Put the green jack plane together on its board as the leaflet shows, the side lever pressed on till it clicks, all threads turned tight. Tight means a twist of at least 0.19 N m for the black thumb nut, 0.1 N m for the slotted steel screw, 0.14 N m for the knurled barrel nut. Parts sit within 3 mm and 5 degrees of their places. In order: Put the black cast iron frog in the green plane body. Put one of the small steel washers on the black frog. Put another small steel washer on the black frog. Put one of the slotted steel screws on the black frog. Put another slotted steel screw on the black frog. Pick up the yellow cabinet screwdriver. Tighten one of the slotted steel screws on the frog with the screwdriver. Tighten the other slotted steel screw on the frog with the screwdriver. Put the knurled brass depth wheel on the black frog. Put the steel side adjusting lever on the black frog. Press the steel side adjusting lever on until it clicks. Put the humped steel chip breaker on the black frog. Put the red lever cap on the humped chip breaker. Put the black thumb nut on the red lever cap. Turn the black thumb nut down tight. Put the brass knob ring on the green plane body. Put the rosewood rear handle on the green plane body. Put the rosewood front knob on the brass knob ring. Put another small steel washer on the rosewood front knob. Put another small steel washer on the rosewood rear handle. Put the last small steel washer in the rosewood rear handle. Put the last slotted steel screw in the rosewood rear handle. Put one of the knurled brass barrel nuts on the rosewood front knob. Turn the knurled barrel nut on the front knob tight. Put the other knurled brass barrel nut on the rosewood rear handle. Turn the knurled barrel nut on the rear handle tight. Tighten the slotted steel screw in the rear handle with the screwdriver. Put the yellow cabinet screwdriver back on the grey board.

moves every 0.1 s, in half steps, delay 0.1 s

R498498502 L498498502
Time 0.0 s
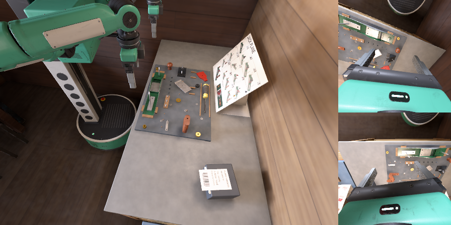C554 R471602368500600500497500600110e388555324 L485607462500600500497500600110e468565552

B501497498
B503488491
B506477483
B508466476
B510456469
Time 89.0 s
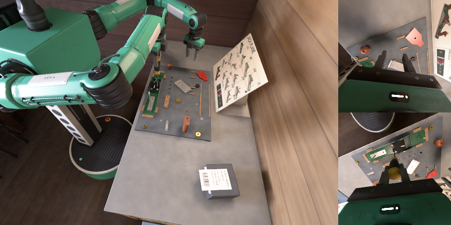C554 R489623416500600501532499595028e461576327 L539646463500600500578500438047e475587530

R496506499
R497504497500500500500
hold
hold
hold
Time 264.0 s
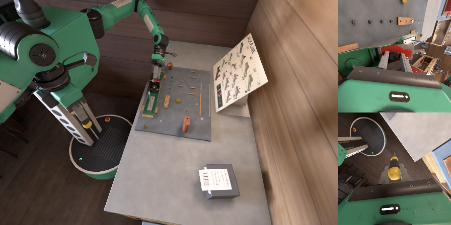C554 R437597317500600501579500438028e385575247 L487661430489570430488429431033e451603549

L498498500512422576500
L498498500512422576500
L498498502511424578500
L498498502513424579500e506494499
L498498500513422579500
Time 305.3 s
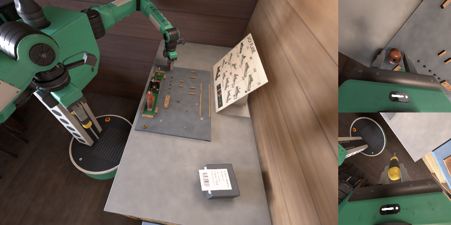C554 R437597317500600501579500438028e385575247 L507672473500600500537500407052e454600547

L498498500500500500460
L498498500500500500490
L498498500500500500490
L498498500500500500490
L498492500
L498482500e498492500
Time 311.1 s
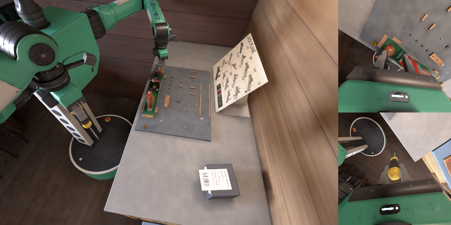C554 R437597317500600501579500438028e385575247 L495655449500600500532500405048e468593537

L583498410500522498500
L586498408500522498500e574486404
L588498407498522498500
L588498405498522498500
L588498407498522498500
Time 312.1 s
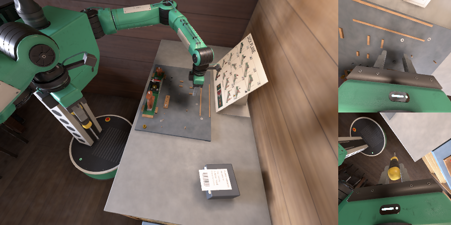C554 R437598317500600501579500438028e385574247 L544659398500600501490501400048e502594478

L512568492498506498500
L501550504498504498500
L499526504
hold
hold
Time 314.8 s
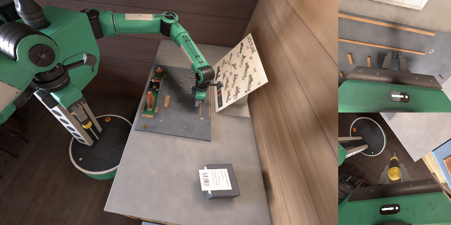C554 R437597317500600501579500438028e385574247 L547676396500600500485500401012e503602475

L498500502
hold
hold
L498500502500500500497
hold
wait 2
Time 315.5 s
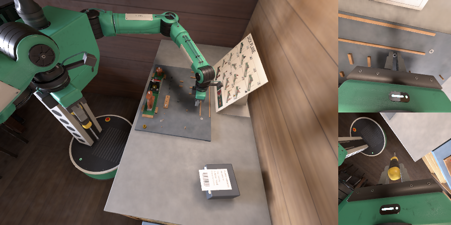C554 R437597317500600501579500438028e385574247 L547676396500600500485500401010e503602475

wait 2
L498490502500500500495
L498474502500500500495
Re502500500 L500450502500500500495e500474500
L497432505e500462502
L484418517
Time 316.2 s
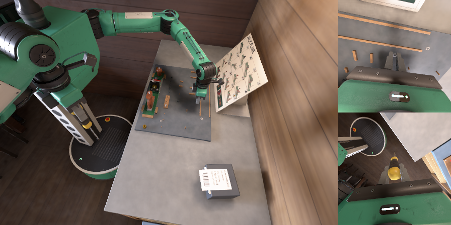C554 R437597317500600501579500438028e385574247 L547667396500600501485501401010e503597476

L469416530
L447444556
L427478580e474484592
L417496588
L413498589
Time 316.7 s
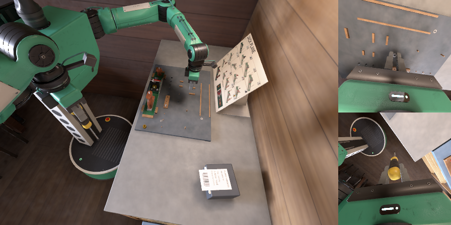C554 R437597317500600501579500438028e385574247 L532655412501600500485500401010e496590497

L412500591
L412500591e446500599
L412500591
L412500591
L415500590
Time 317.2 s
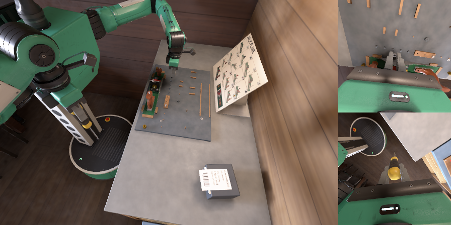C554 R437597317500600501579500438028e385575247 L508655436501600500485500401010e480592525

L418500584
L426500574e427506570
L442502557
L464508535
L482512518
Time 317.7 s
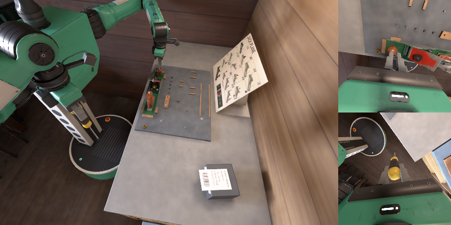C554 R437597317500600501579500438028e385575247 L491656453500600500485500401010e463595541

L492508507
hold
hold
hold
hold
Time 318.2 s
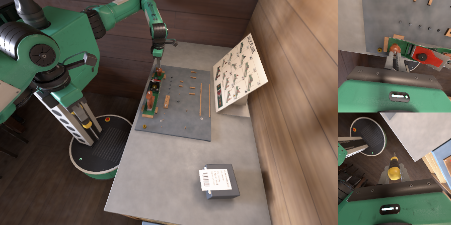C554 R437597317500600501579500438028e385575247 L490657454500600500485500401010e462595542

hold
hold
hold
L498500500
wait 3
L498500500
L498504500
L498510500
L498510500
L498510500
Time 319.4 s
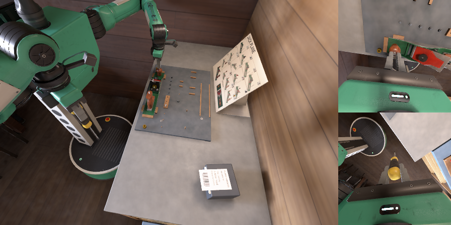C554 R437597317500600501579500438028e385575247 L490659454500600500485500401010e462596542

L498508502
L498508502
hold
hold
hold
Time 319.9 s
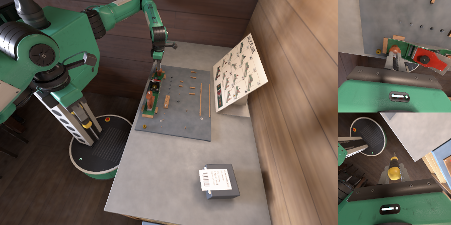C554 R437597317500600501579500438028e385575247 L490661454500600500485500401010e462596542

L498498500500500500510
L498498500500500500509
hold
hold
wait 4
L498488502
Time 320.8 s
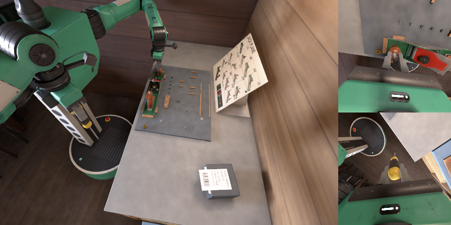C554 R437597317500600501579500438028e385575247 L490661454500600500485500401019e462596542

L498472500
L498452498500498500500
L499442487500496500500
L501458459500492500500
L504480427500488500500
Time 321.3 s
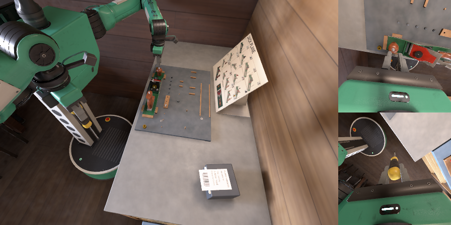C554 R437597317501600501579500438028e385575247 L490650450500600500489500401019e466593539

L506494397500484500500e591472411
L506498379500482500500e598470390
L505498374500482500500e592478381
L504498372500480500500e581482372
L504498372498480498500
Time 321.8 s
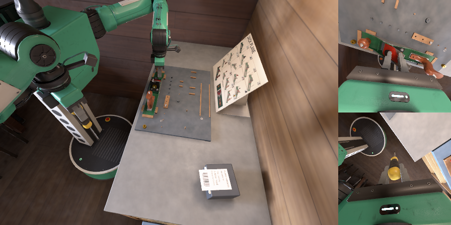C554 R437597317500600501579500438028e385574247 L493650422499600501504501400019e486588517

L506498370498480498500
L507498373498480500500
L507498375498482500500e535494370
L507500375498482500500e524494370
L507506375498480498500e516502370
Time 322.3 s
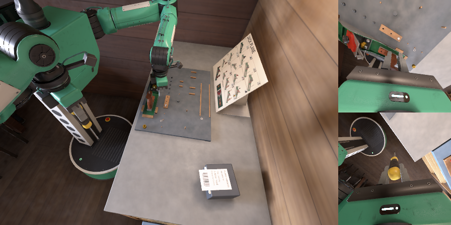C554 R437597317500600501579500438028e385574247 L495650382500600501524501403019e502584473

L504538397498482498500e509524392
L504570425498484500500e505540419
L504584462498488500500
L502580492498494500500
L501560504
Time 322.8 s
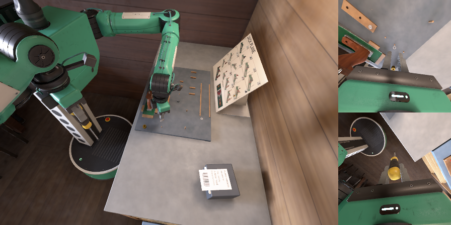C554 R437598317500600501579500438028e385574247 L496665364500600502536502407019e503591455

L501536506498498500500
L500514502
L500504502
hold
hold
hold
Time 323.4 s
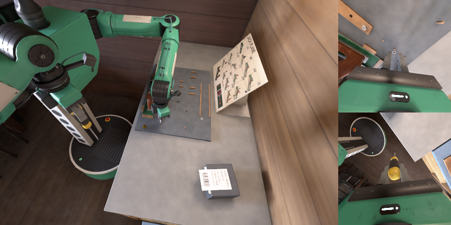C554 R437597317500600501579500438028e385574247 L496672364500600501537501407019e504597455

hold
hold
L499498506
hold
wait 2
L498506500500500498500
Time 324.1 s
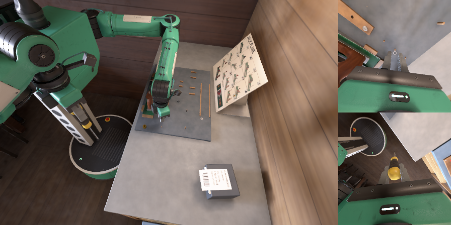C554 R437597317500600501579500438028e385574247 L496672365500600501537501407019e504597455

L498516500
L498520502
L500518502
L500508502
hold
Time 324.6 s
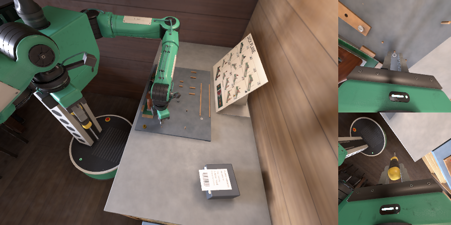C554 R437597317500600501579500438028e385574247 L496676365501600501537501407019e504599454

hold
hold
hold
L497500503500500500493
hold
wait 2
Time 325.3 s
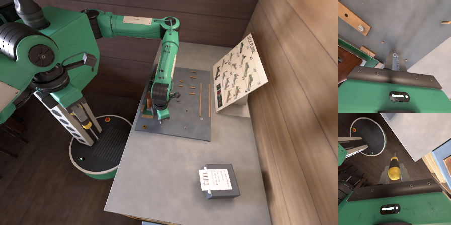C554 R437597317500600501579500438028e385574247 L496676365501600501537501407012e504599454

hold
hold
hold
L500500502500500500497
hold
hold
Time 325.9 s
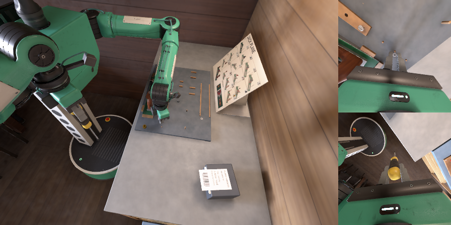C554 R437597317500600501579500438028e385574247 L496676365501600501537501407011e504599454

hold
hold
L500500502500500500496
L500500502500500500509
hold
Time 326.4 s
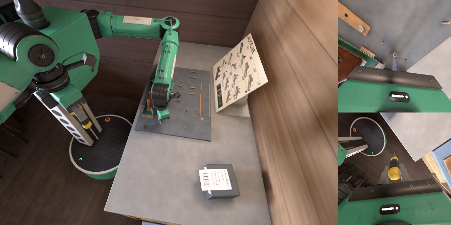C554 R437597317500600501579500438028e385574247 L496676365501600501537501407010e504599454

hold
hold
hold
L498488502500500500490e500490500
L500474502e499480496
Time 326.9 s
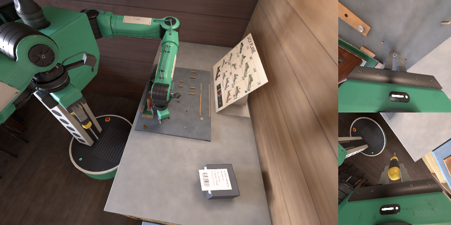C554 R437597317500600501579500438028e385574247 L496676365500600501537501407011e504599454

L500450502
L498428502
L500400502
L497388505e495442505
L485386521e493438521
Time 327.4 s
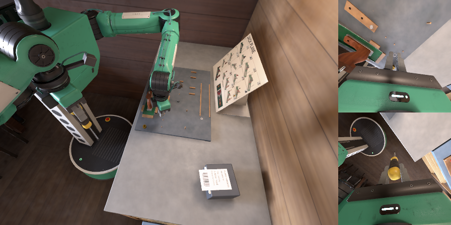C554 R437597317500600501579500438028e385575247 L497657365501600501537501407010e503590455

L473394541e492444537
L454434570e493466560
L439472591500500500500e493482578
L441500590
L454512572
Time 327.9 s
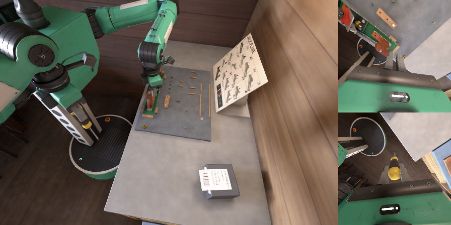C554 R437597317500600501579500438028e385574247 L484639383502600500537500407010e501578473

L473520541
L488524516
L497516503
hold
hold
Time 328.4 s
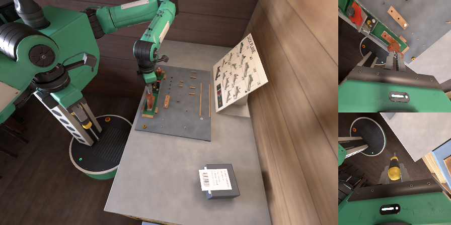C554 R437598317500600501579500438028e385574247 L481643388501600501537501407010e501580477

hold
hold
hold
L497502503
L497506503
L499508504
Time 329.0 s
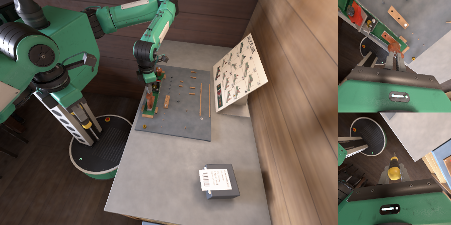C554 R437597317500600501579500438028e385574247 L481644388501600501537501407010e501580477

L500510502
L500510502
L498510502
L500496502
hold
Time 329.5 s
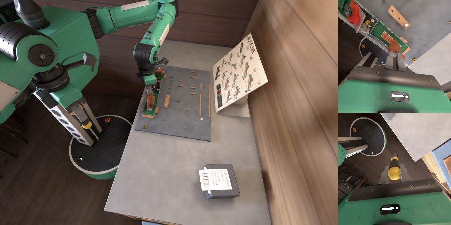C554 R437598317500600501579500438028e385574247 L481646388501600501537501407010e501582477

hold
hold
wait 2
L500498502500500498510
L500498502500500498509
hold
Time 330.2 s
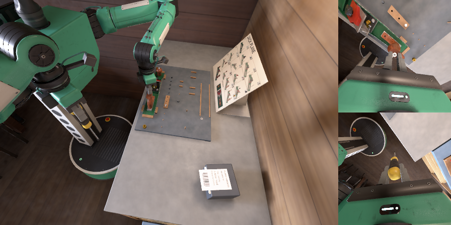C554 R437597317500600501579500438028e385574247 L481645388501600501537501407020e501581477

hold
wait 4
L497488503
L500476502
L508466500500494500500
L519464498500488502500
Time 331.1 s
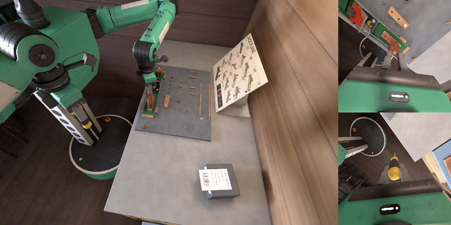C554 R437597317500600501579500438028e385574247 L481643388502600501537501407019e501580477

L543476491500482500500
L569492482500474500500
L593500475500466500500e503502484
L608500473498460500500e503500476
L615498472498458498500e505504468
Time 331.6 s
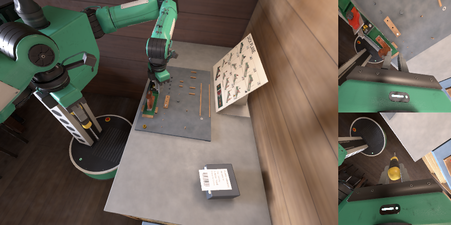C554 R437597317500600501579500438028e385574247 L499638383500600502559501419019e501579474

L617498472500458498500e507510461
L617498470500458498500e505506450
L617500470498456498500e505508442
L617500470498456498500e504514433
L613508471498458498500e504520425
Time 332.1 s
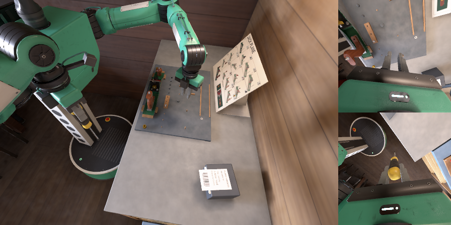C554 R437598317500600501579500438028e385574247 L528638376500600502584501445019e502580464

L593538475498460498500e503534429
L571572483498464498500e504546437
L541598493500474498500e503556460
L513608499500482498500e502560482
L500598502498488498500e502552492
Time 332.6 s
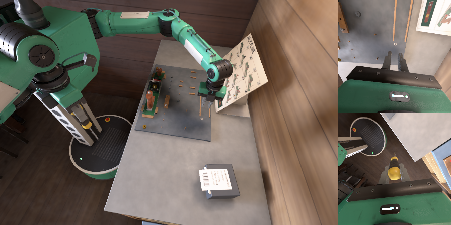C554 R437598317500600501579500438028e385574247 L551653370499600502597501477019e503590448

L497578503498490498500
L497554503
L498532502500496500500
L498512502
hold
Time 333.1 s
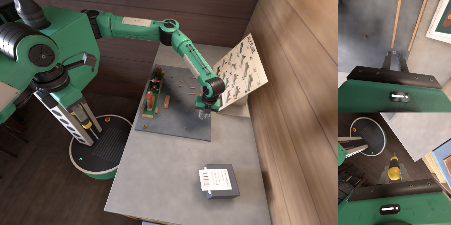C554 R437597317501600501579500438028e385574247 L551672370500600502599500485019e503600447

hold
hold
hold
L500506502498500500500
L500514502
L497518503
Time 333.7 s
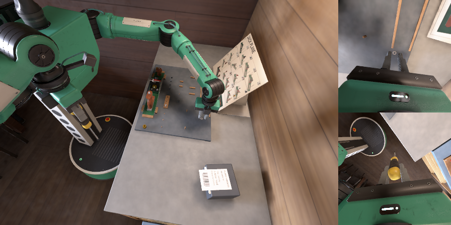C554 R437597317500600501579500438028e385574247 L551673370500600501599500486019e503600447

L498516502
L500510502
hold
hold
hold
hold
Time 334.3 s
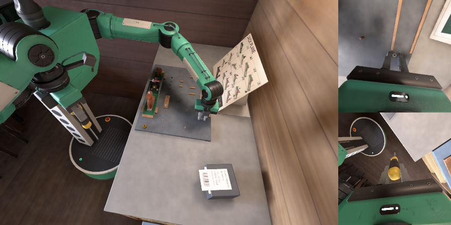C554 R437597317501600501579500438028e385574247 L551676370500600501599500485019e503602447

L498500502500500500492
hold
hold
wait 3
L499500504498500500497
hold
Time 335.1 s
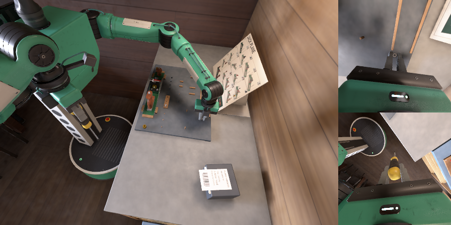C554 R437597317500600501579500438028e385574247 L551676370500600501599500485011e503602447

hold
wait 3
L495488503500500500495
L488476508
L468466517e505474534
L444462531498498500500e504468558
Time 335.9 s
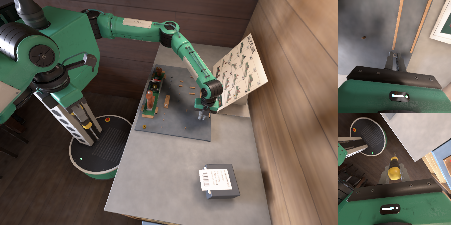C554 R437598317500600501579500438028e385574247 L550674370500600501599500485010e503601449

L419458542496496501500e501466578
Re504504501 L401456552495494503500e499470588
L391452556497494503500e493468589
L390452556498494502500e490472582
L388458555497494503500e486474575
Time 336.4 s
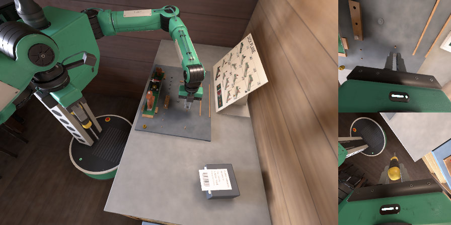C554 R437597317501600501579500438028e385574247 L528663381501600497599499489010e503591471

L390454556497494503500
L390456556497494503500
L390452556497496503500
L394456555497496503500e479478559
L406468547498496502500e482480545
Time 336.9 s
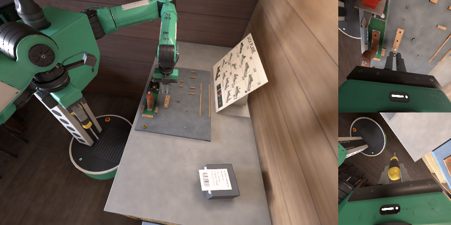C554 R437597317500600501579500438028e385574247 L495650397499600493600500495010e497583494

L434508529498496502500e491502521
L463552512e503526507
L484574500e510538492
L493574496e511536488
L497556497
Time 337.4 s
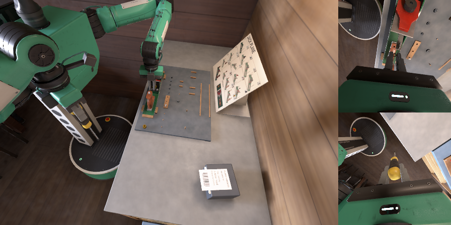C554 R437597317500600501579500438028e385574247 L483657402499600492600501497010e496587497

L497534497
L498514500
hold
hold
hold
